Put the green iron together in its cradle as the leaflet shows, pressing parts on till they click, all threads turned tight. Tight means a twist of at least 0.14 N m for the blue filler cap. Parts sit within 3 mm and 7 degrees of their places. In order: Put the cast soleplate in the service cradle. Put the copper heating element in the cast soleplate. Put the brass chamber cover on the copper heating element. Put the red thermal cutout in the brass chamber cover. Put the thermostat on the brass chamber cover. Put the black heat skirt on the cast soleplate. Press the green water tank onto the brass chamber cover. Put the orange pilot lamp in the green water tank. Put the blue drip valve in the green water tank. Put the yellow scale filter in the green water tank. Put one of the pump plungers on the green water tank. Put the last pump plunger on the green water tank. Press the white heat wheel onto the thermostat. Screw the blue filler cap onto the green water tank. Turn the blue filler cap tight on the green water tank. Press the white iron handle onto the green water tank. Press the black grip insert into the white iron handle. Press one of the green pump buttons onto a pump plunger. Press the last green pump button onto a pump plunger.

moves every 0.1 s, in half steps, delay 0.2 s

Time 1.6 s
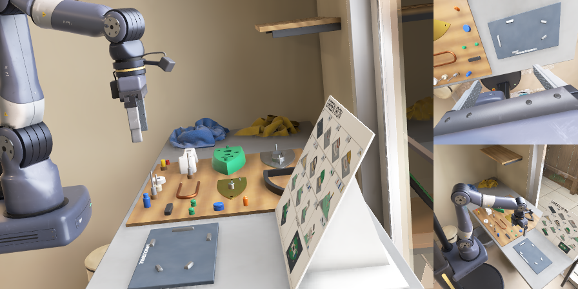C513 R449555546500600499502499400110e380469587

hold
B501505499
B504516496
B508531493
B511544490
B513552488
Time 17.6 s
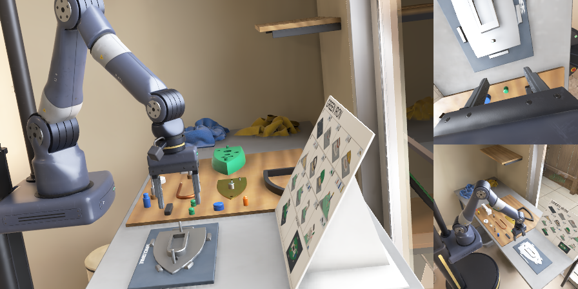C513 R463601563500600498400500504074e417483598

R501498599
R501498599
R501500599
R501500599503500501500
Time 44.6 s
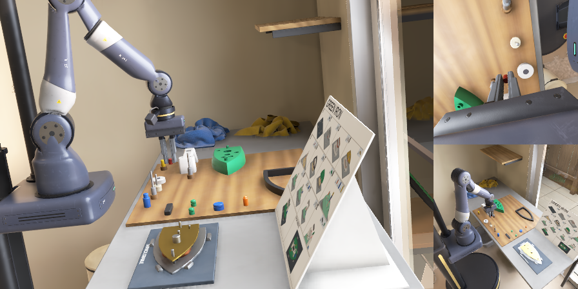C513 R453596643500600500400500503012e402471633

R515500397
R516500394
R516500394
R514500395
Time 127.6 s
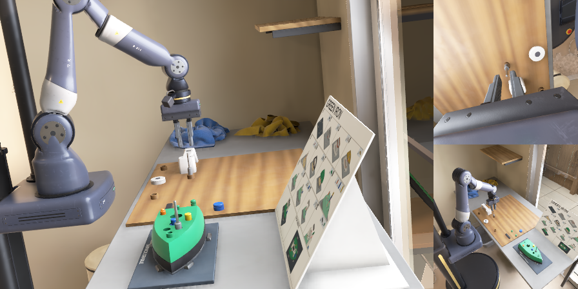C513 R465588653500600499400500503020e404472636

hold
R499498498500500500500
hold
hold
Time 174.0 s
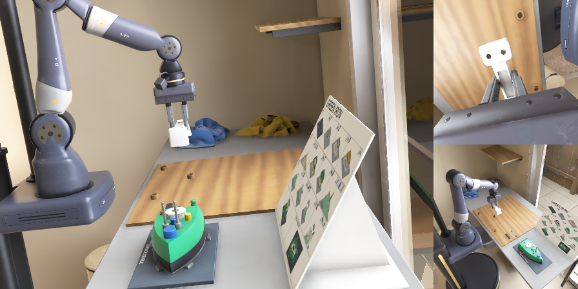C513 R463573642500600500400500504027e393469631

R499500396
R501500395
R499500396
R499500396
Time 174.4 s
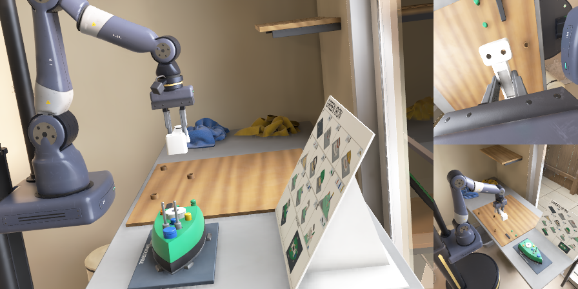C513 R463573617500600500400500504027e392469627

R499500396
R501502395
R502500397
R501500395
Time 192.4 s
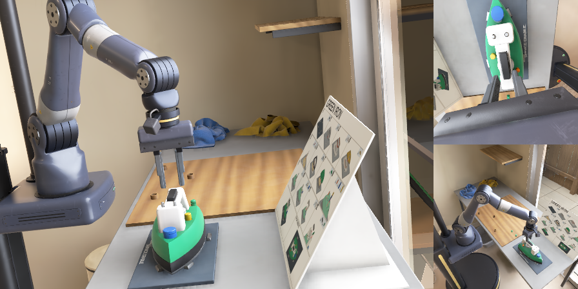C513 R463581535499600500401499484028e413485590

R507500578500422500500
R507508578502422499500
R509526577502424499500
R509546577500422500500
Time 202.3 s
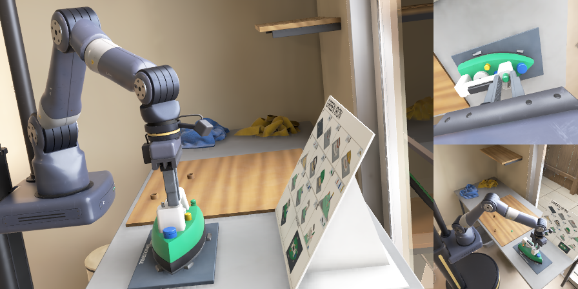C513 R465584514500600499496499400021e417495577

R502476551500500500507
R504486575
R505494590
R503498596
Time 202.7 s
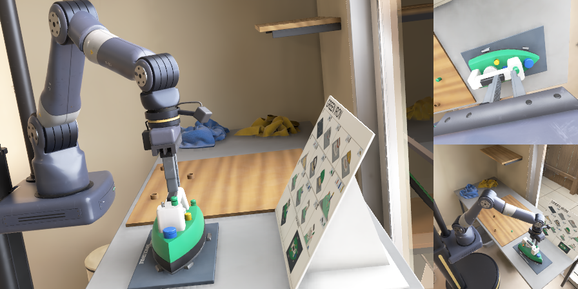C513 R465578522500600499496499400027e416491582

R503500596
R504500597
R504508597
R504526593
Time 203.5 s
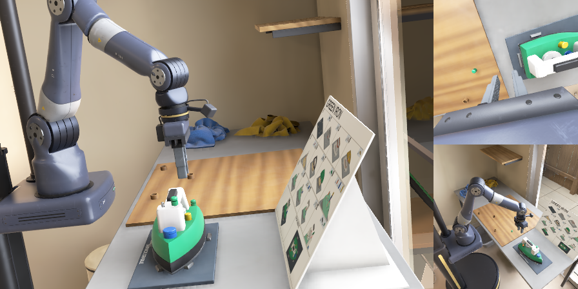C513 R468586564500600498496498400028e411478604

R504558580
R505560577
R503554564502500499500
R500538543
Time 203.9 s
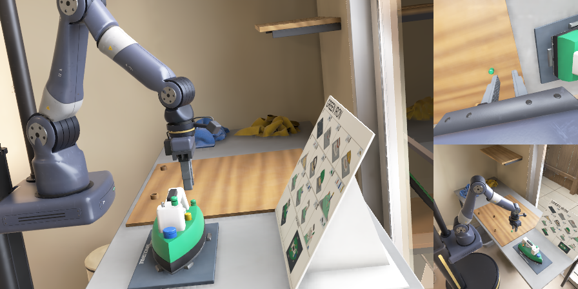C513 R469598581499600499496498400028e416479608

R500518521
R499506507
hold
R498500501
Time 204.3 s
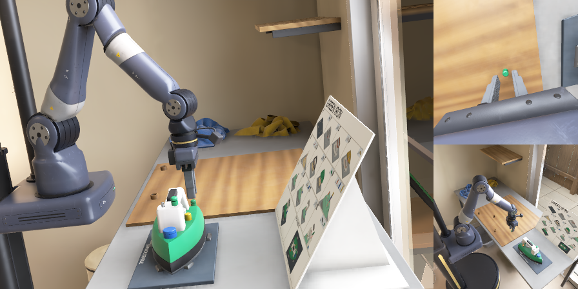C513 R469606589500600499496499400028e421481611

hold
R500502500
R499508498
R499514498
R498516501
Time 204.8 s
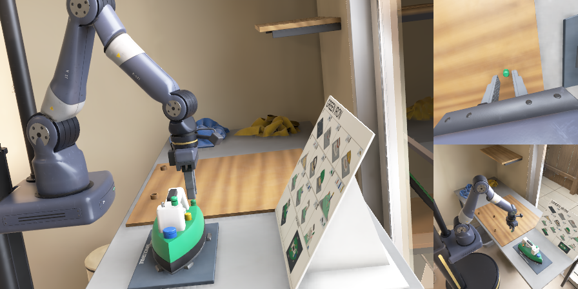C513 R469606590500600499496499400028e421481610

R498518501
R500516500
R499512498
hold
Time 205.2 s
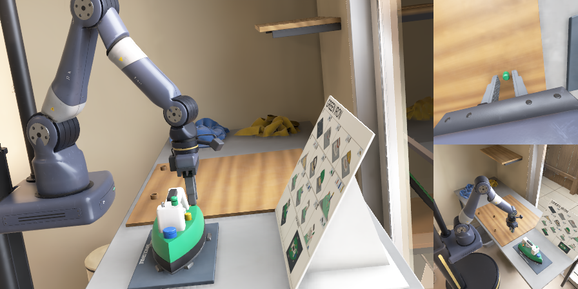C513 R469610590500600499496499400028e424483609

R498502501
R498500501500500500472
hold
hold
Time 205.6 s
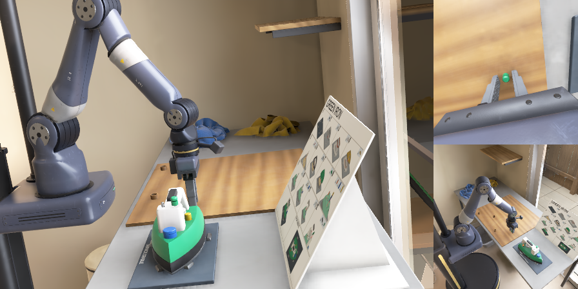C513 R469612589500600499496499400028e425484609

hold
hold
R499490498
R498476496
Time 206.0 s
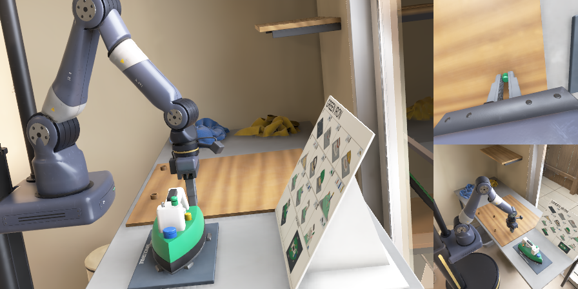C513 R469611589500600499496499400013e425484609

R498454483
R495434464
R491428446
R488432431
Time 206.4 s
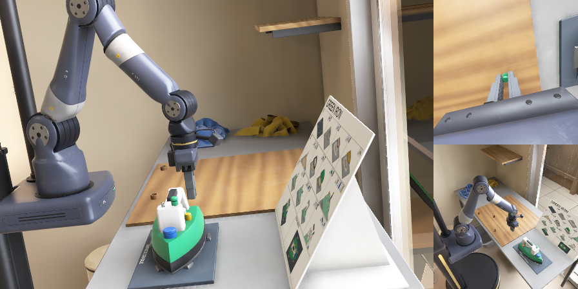C513 R469606588500600499496499400013e421481610

R489436424
R489434420
R487440421
R487444416
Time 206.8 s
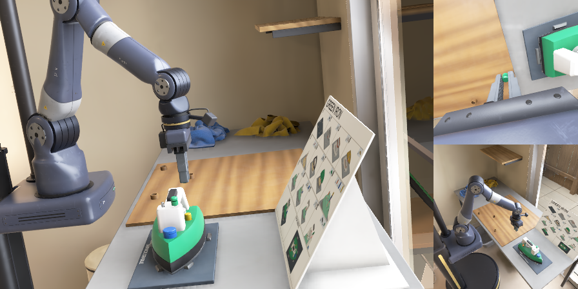C513 R467589571500600500496500400013e412478608

R487464412
R488484405
R488496405
R487498403
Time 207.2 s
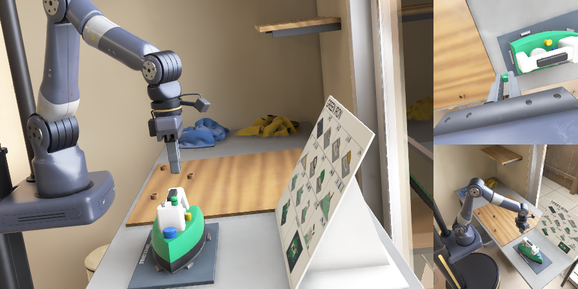C513 R464579552499600500496500400013e409478602

R485500404
R486500406
R488500409
R488500418
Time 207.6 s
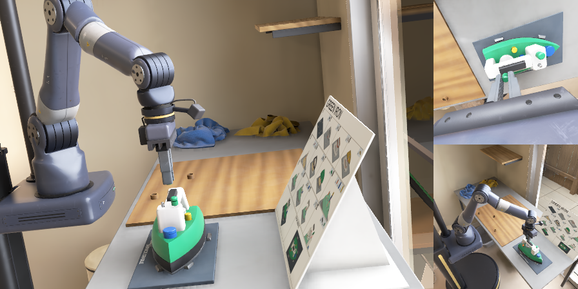C513 R461579531499600500496500400013e412484591

R490502444
R495506469
R498504488
hold
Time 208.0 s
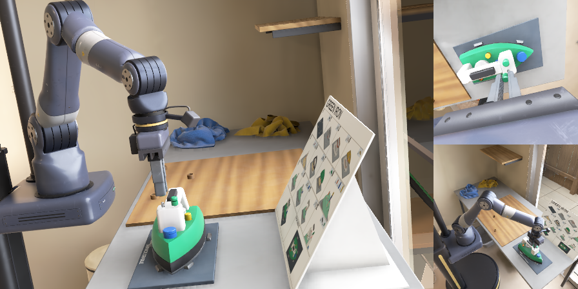C513 R459579516499600500496500400013e413491580

hold
R499502503
R499508503499500498500
R498510501
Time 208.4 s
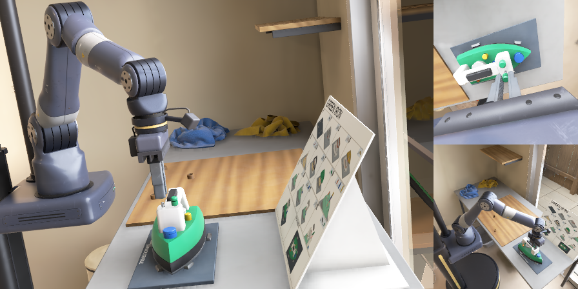C513 R459580515499600499496499400013e413492579

R498510501
R499512503
R501514502
R498514501
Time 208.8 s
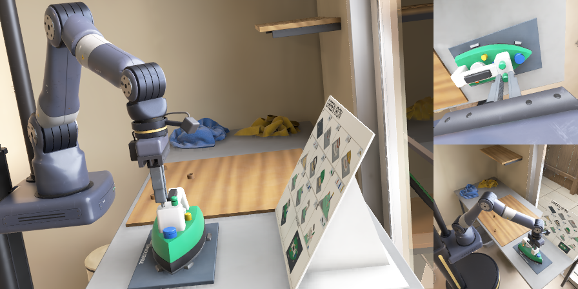C513 R459582515500600499496499400013e413492579

R498512501
R497516504
R497522504
R497524504
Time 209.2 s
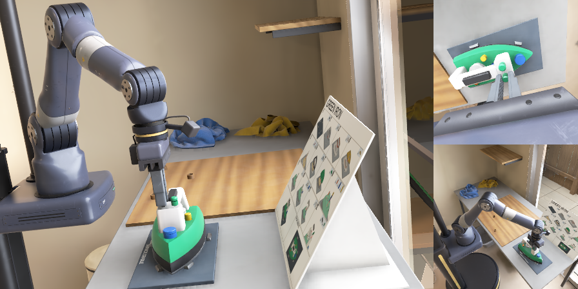C513 R459584515500600499496499400013e414492578

R497526504
R497528504
R497526504
R499516503
R501506502
R501502502
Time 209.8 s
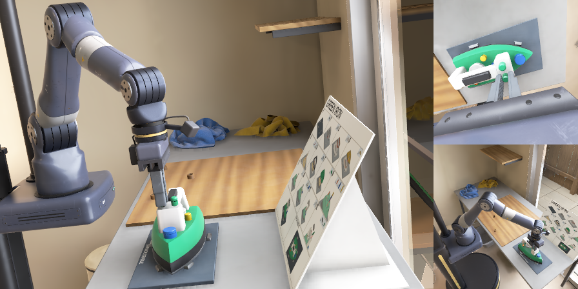C513 R459584515500600498496498400013e414492579

hold
hold
R498502501500500500510
R498502501500500500508
hold
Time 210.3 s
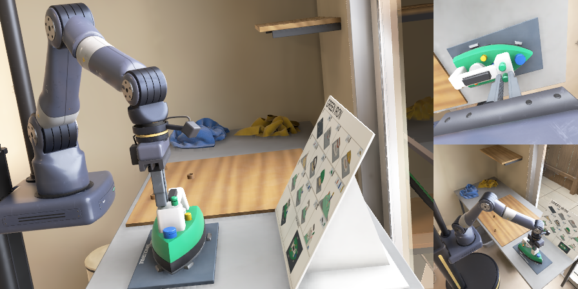C513 R459584515500600499496499400013e414493579

hold
R500492500
R500482500
R494462506
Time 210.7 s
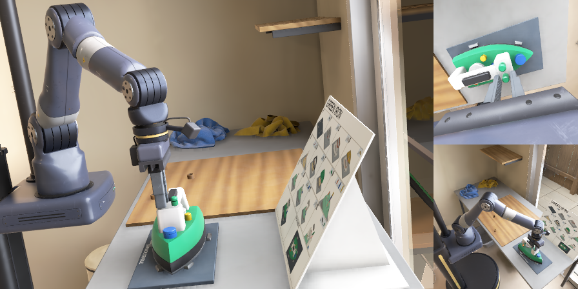C513 R459584515500600499496499400021e414493578

R483440511500502500500
R464438522500504500539
R441454534500508500500
R426474544500510500500
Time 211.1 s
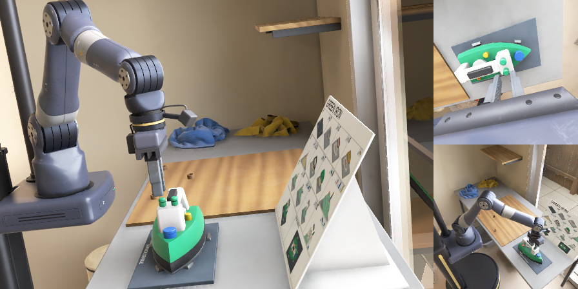C513 R457577516500600499495499400021e412490581

R417490549500512500500
R415498550500512500500
R417500549501512502500
R421498547501512502500
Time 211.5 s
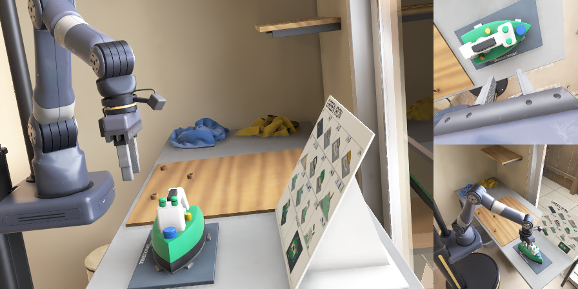C513 R442570524500600499488499401049e401480591

R426498544500512500500
R441500534500508500500
R465502519501504502500
R484504508501502502500
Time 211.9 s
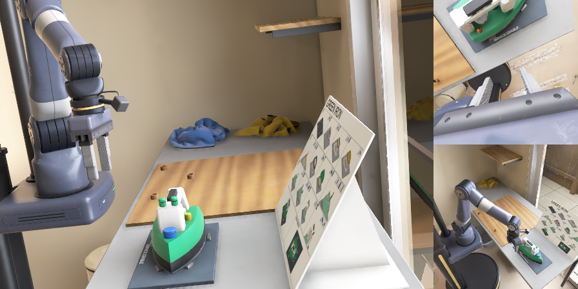C513 R425570535500600499479499402060e391473602

hold
hold
hold
hold
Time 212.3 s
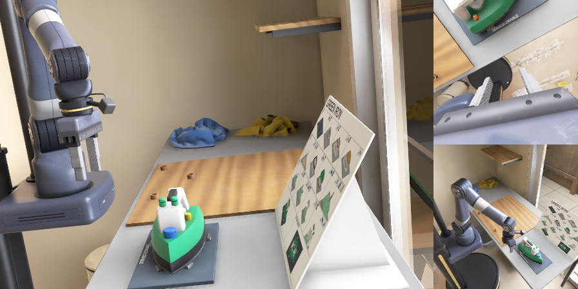C513 R419571537499600499477499403060e389472605

hold
hold
hold
R500500500
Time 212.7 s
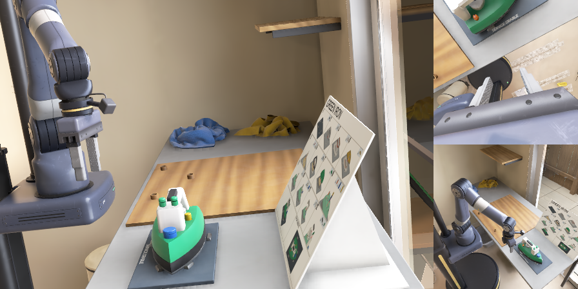C513 R420571537499600499477499403060e389472605

hold
hold
hold
hold
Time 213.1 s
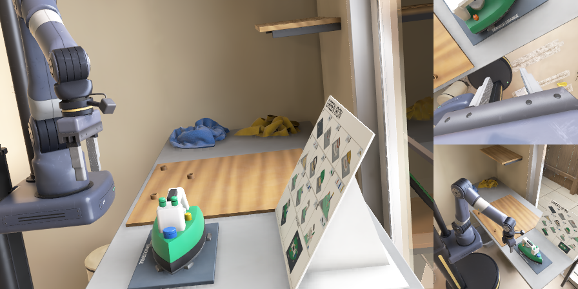C513 R420571537499600499477499403060e389472605

done
